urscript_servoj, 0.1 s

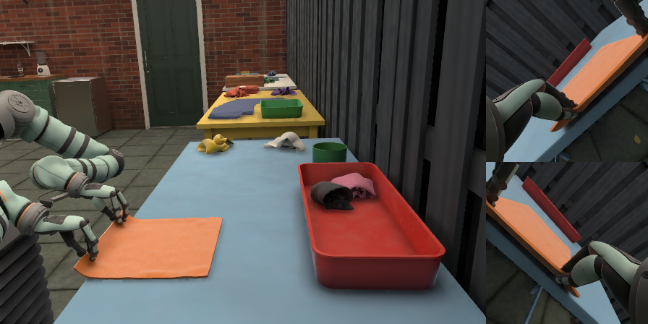R joints 61 42 -76 142 47 -141 145, 422 -83 30, 42 0 -91, 91 0 42, 1, tips 12 28 106, 15 41 105, 3 43 106. L joints 51 40 -68 141 38 -136 132, 422 84 29, 42 0 -91, -91 0 -42, 0, tips 12 -33 106, 22 -40 105, 4 -42 107. Torso joints 165. Base. Camera 780 -773 425, -6 96 -29, 100 5 -4
servoj([1.0636, 0.7407, -1.3280, 2.4709, 0.8162, -2.4585, 2.5373]) # right
rq_move(252) # right
set_thumb([0.012, 0.028, 0.106]) # right
set_index([0.015, 0.041, 0.105]) # right
set_middle([0.003, 0.043, 0.106]) # right
servoj([0.8965, 0.6928, -1.1816, 2.4676, 0.6651, -2.3800, 2.2984]) # left
rq_move(255) # left
set_thumb([0.012, -0.033, 0.106]) # left
set_index([0.022, -0.040, 0.105]) # left
set_middle([0.004, -0.042, 0.107]) # left
set_torso([0.165])
set_base([0.000, 0.000, 0.0000])

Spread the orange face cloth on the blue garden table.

servoj([1.1079, 0.7652, -1.2255, 2.4582, 1.0240, -2.4063, 2.4993]) # right
rq_move(255) # right
set_thumb([0.014, 0.051, 0.098]) # right
set_index([0.016, 0.030, 0.100]) # right
set_middle([0.004, 0.035, 0.102]) # right
servoj([0.8949, 0.6726, -1.0352, 2.4549, 0.8968, -2.4127, 2.2562]) # left
set_thumb([0.014, -0.054, 0.097]) # left
set_index([0.017, -0.030, 0.100]) # left
set_middle([0.004, -0.035, 0.102]) # left
